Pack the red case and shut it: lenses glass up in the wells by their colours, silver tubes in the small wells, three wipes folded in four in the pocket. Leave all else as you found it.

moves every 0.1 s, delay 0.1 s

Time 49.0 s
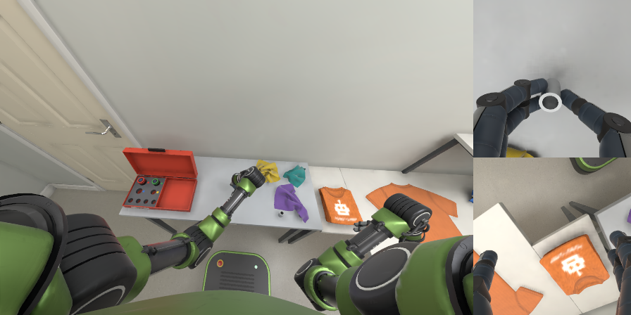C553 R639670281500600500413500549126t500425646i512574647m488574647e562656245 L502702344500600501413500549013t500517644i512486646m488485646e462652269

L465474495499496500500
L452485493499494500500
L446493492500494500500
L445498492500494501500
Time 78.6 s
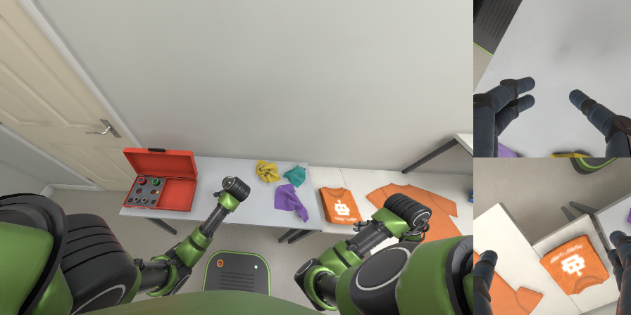C554 R642672278500600500413500549126t500425646i512574647m488574647e565657242 L500695329499600500458499591040t500529646i512472647m488472647e452657251

L554501500500513499500
L553501499500513499500
L553501499500513499500
L553501499500513499500
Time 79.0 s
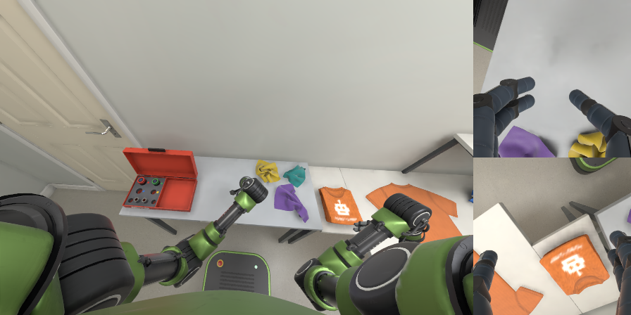C554 R642672278500600500413500549126t500425646i512574647m488574647e565657242 L519696329499600500473499596040t500529646i512472647m488472647e461656257

L553501499500513499500
L553501499500513499500
L552504499500513499500
L551508500500513499500
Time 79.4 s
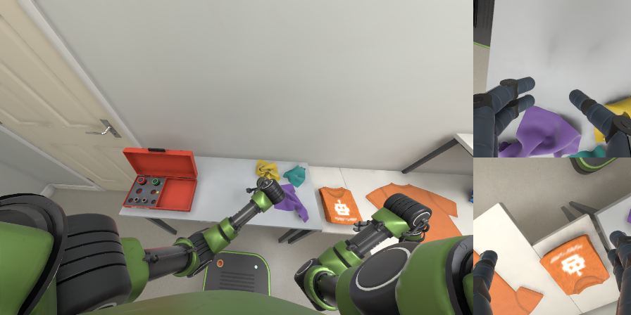C554 R642672278500600500413500549126t500425646i512574647m488574647e565657242 L539697329500600500489500599040t500529646i512472647m488472647e472653263

L546519500500512500500
L541528500500512500500
L532533500500510499500
L524531500500508499500
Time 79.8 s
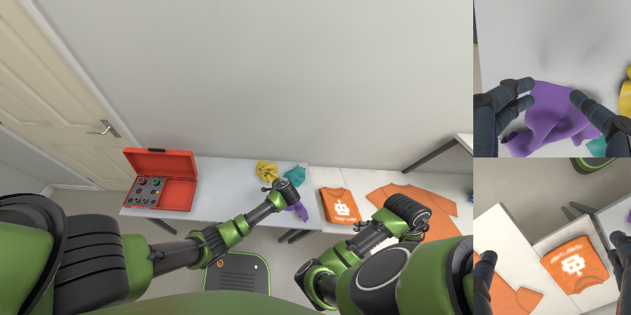C554 R642672278500600500413500549126t500425646i512574647m488574647e565657242 L554703330499600500503500600040t500529646i512472647m488472647e480650266

L515525499500506499500
L509518499
L504510499501502499500
hold
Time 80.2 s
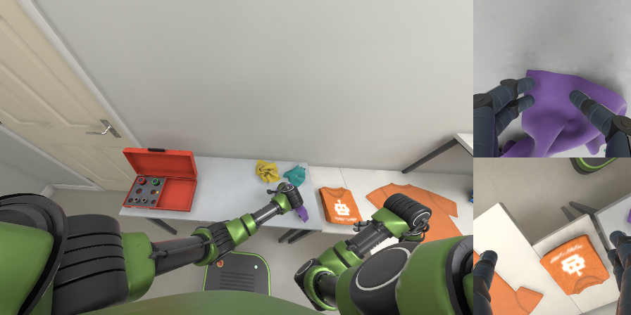C554 R641672278500600500413500549126t500425646i512574647m488574647e564657242 L561713330499600500511500599040t500529646i512472647m488472647e485647268

hold
L499499499500500499500
hold
hold
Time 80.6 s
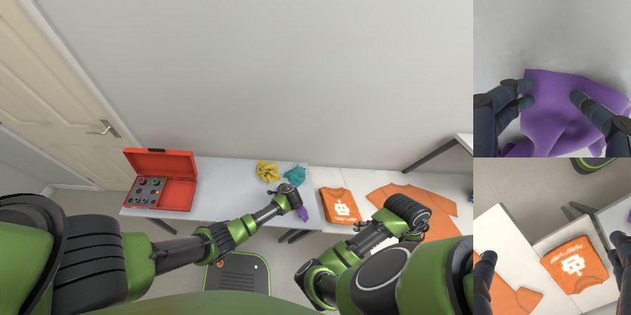C554 R641672278500600500413500549126t500425646i512574647m488574647e564657242 L562714330500600500512500599040t500529646i512472647m488472647e485647268

hold
hold
hold
L499500500
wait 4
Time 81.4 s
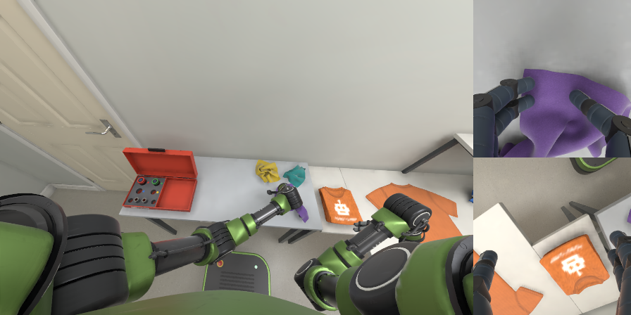C554 R642672278500600500413500549126t500425646i512574647m488574647e564657242 L562714330500600500512500599040t500529646i512472647m488472647e485647269

hold
L499500499
L499502499
L499503499
L499503499
L499503499
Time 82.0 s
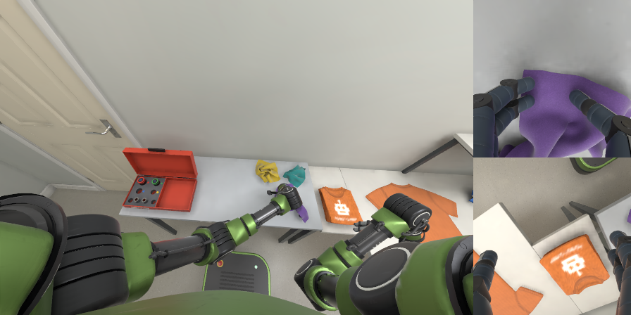C554 R642672278500600500413500549126t500425646i512574647m488574647e564657242 L562715330500600500512500599040t500529646i512472647m488472647e486647269

L499504499
L499504499
L499504499
L499499499
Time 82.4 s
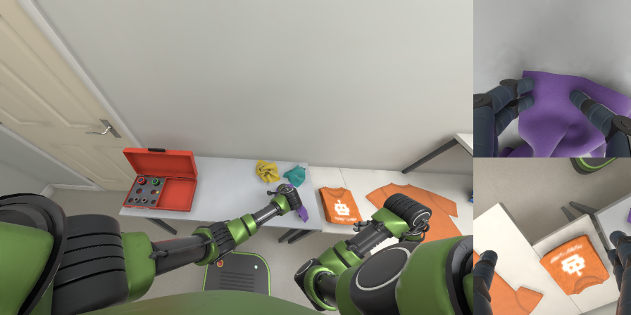C554 R642672278500600500413500549126t500425646i512574647m488574647e565657242 L562716330500600500512500599039t500529646i512472647m488473646e486647269

hold
hold
hold
hold
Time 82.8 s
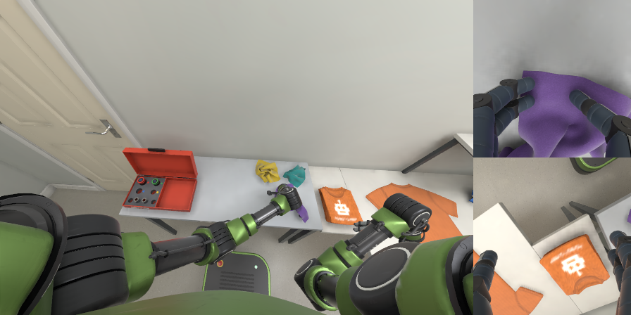C554 R642672278500600500413500549126t500425646i512574647m488574647e565657242 L562716330500600500512500599039t500529646i512472647m488472647e486647269

Li500501500
Lt500495500i500505500m500505500
L498500500
Lt500495500i500505500m500505500
L499501500t500495500i500505500m500505500
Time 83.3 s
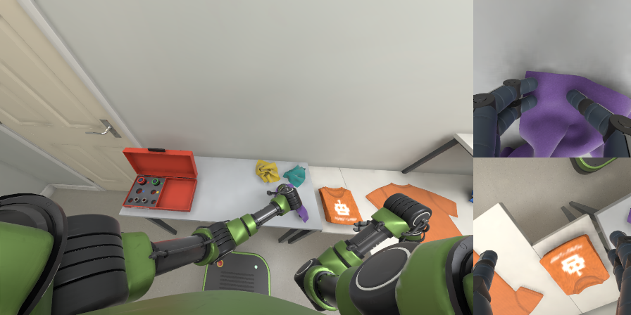C554 R642672278500600500413500549126t500425646i512574647m488574647e565657242 L561716330500600500512500599030t500524646i512476647m488477646e486647269

L499501499t500495500i500505500m500505500
Lt500495500i500505500m500505500
Lt500495500i500505500m500505500
Lt500495500i500505500m500505500
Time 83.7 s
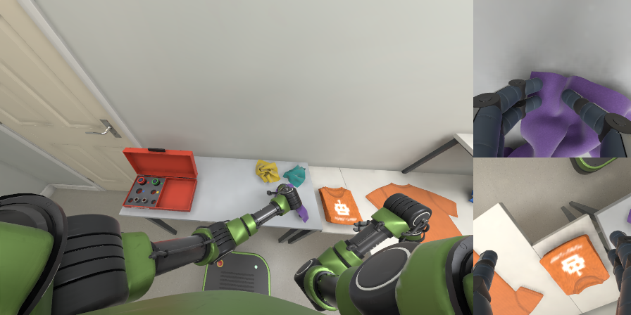C554 R642672278500600500413500549126t500425646i512574647m488574647e565657242 L562716330500600500512500599020t500519646i512482646m488482646e486647269

Lt500495500i500505500m500505500
Lt500495500i500505500m500505500
Lt500495500i500505500m500505500
Lt500495500i500505500m500505500
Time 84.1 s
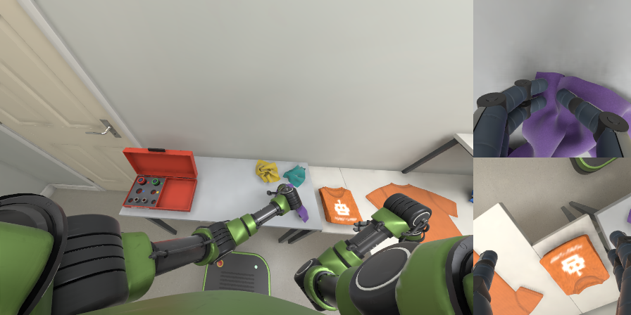C554 R642672278500600500413500549126t500425646i512574647m488574647e565657242 L562716330500600500512500599007t500512645i512488646m488488646e486647269

Lt500495500i500505500m500505500
Lt500495500i500505500m500505500
Lt500495500i500505500m500504500
Lt500495500i500505500m500505500
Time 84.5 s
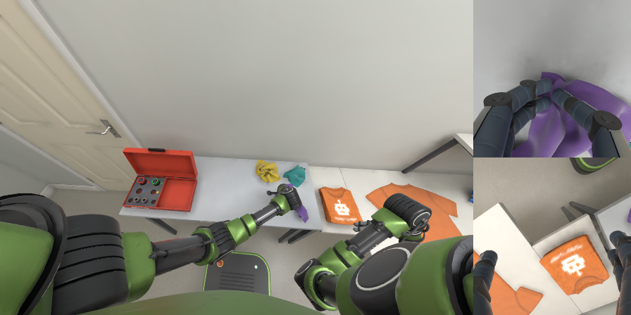C554 R642672278500600500413500549126t500425646i512574647m488574647e565657242 L562716330500600500512499599000t500508646i512492647m488493647e486647269

Lt500496500i500506500m500505500
Lt500499499i500507499m500506499
Lt500493497i500506498m500505498
Lt500482491i500513493m500513493
Lt500473484i500519489m500519489
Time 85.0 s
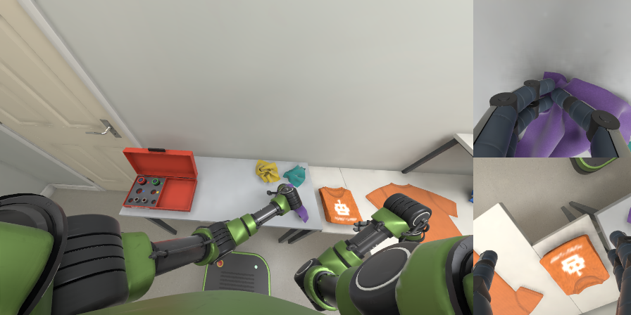C554 R642672278500600500413500549126t500425646i512574647m488574647e565657243 L562716330500600500512499599000t500508647i512495648m488495648e486647269

Lt500472483i500520489m500522488
hold
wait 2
L499495499
L498490499
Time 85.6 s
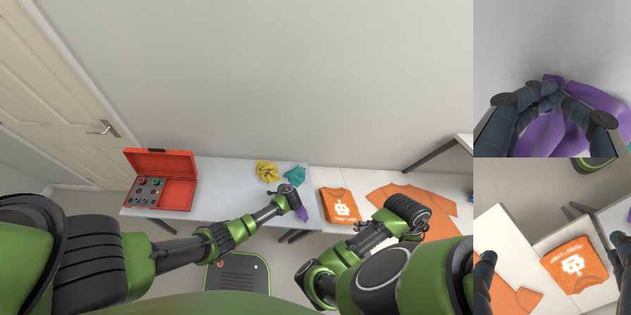C554 R642672278500600500413500549126t500425646i512574647m488574647e565657242 L562716330500600501512499599000t500505645i512498646m488495647e486647269

L497483499i500518490
L495478499
L493476499
L492475499
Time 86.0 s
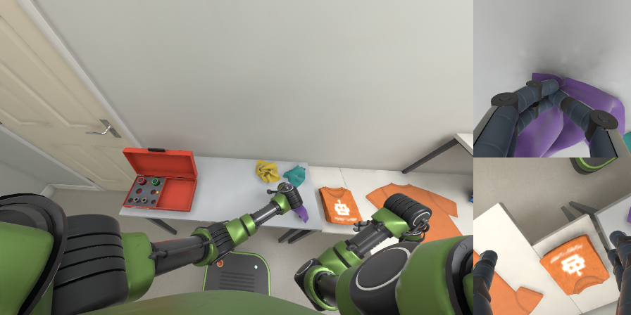C553 R638670281500600500413500549126t500425646i512574647m488574647e562656245 L557708332500600500511500599000t500505645i512498646m488495647e481646270

L491476499
L490477499
L491481499
L493485499
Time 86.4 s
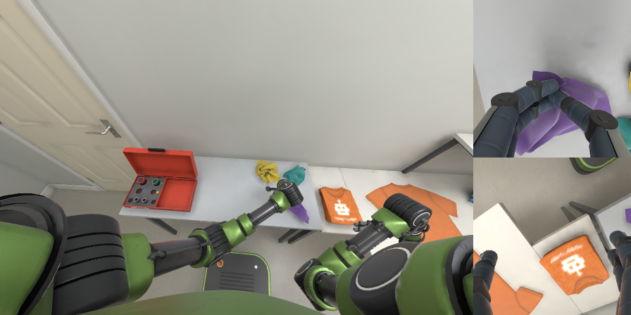C554 R642672278500600500413500549126t500425646i512574647m488574647e565657242 L558702330500600501512499599000t500505645i512498646m488495647e482649267

L496491499
hold
hold
L499499499
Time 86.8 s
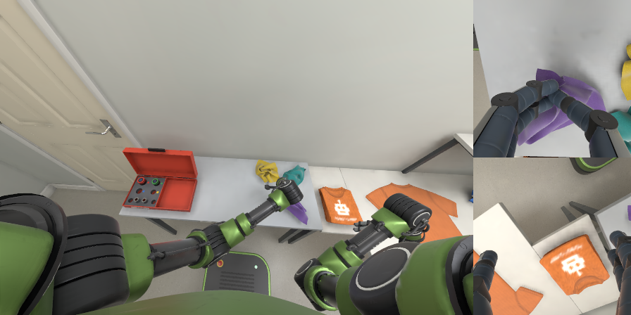C554 R642672278500600500413500549126t500425646i512574647m488574647e565657242 L556699330500600500512500599000t500505645i512498646m488495647e481649267

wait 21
L498494500
L497487500
L495478501
L493471501
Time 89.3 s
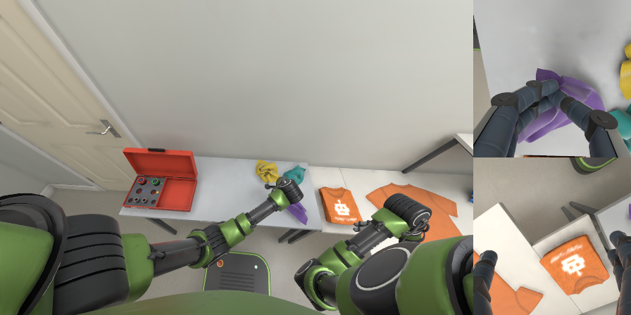C554 R642672278500600500413500549126t500425646i512574647m488574647e565657242 L556696330500600500512500599000t500504645i512498646m488495647e481649267

L492465502
L491461503
L489459503
L486459504
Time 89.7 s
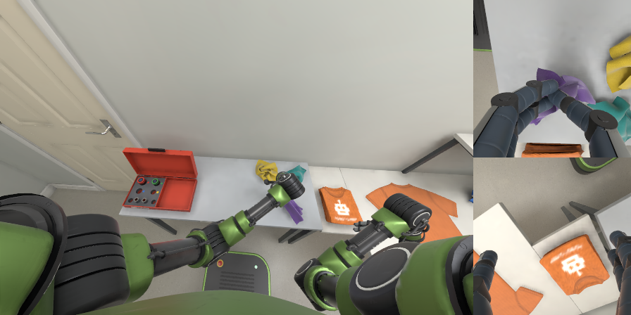C554 R642672278500600500413500549126t500425646i512574647m488574647e565657242 L554685331500600501512499599000t500504645i512498646m488495647e481649267

L482461504
L479463504
L476465504
L473467505
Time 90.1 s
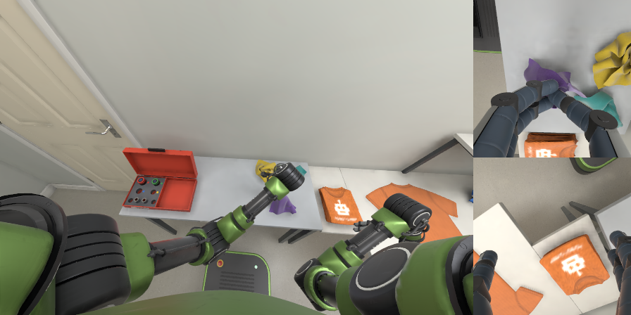C554 R641672278500600500413500549126t500425646i512574647m488574647e564657242 L547670333501600501512499599000t500504645i512498646m488495647e480649269

L472468504
L471470504
L474472504
L477476504
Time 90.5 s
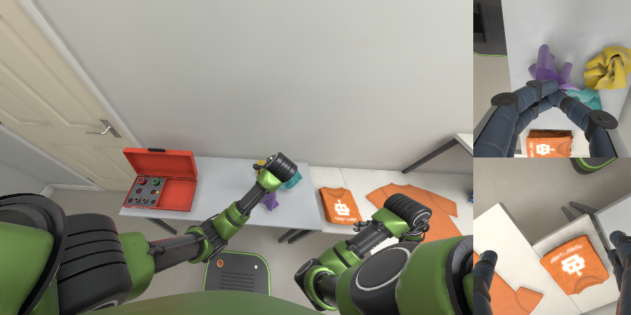C554 R642672278500600500413500549126t500425646i512574647m488574647e565657242 L538659335501600501512499599000t500504645i512498646m488495647e478649271

L483481503
L487487501
L493492500
hold
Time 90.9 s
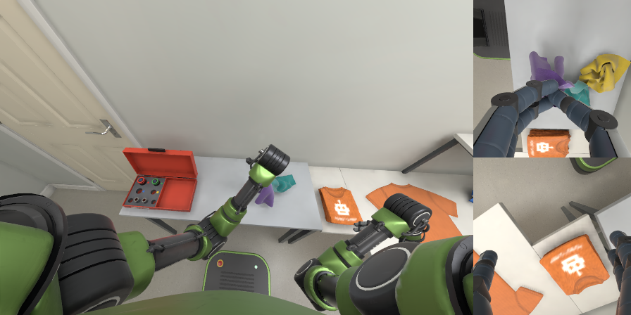C554 R642672278500600500413500549126t500425646i512574647m488574647e565657242 L532652336500600500512500599000t500504645i512498646m488495647e478649273

hold
hold
hold
hold
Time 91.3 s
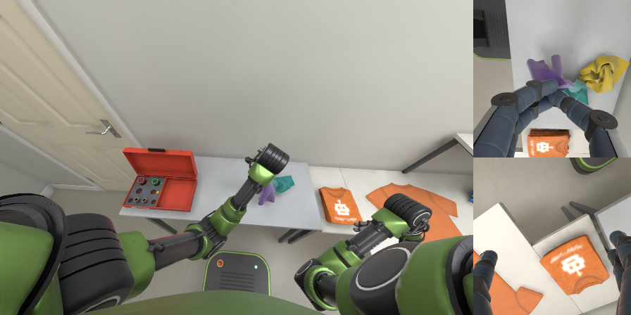C554 R642672278500600500413500549126t500425646i512574647m488574647e565657242 L532652336500600500512500599000t500504645i512498646m488495647e478649273

hold
hold
hold
hold
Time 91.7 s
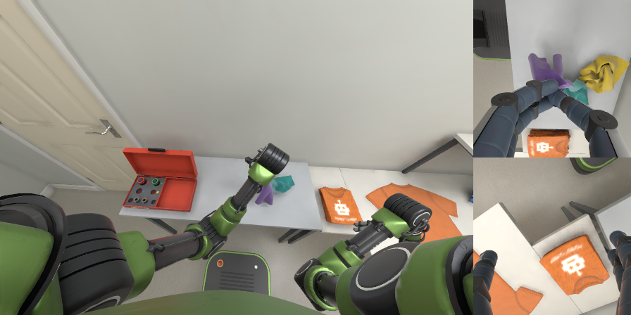C554 R642672278500600500413500549126t500425646i512574647m488574647e565657242 L532652336500600500512500599000t500504645i512498646m488495647e478649273

L498500499
hold
hold
L499499499
